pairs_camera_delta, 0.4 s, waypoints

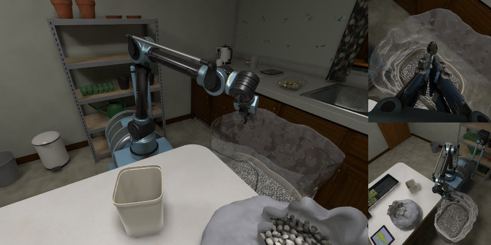R 291 -32 818, 35 36 86, 86 25 -45, 6. Camera 1425, -1 -87 -50

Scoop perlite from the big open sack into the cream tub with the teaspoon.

position x=+95 y=+5 z=+37 rotation rx=-4.4 ry=-12.9 rz=-5.0 grip=-6
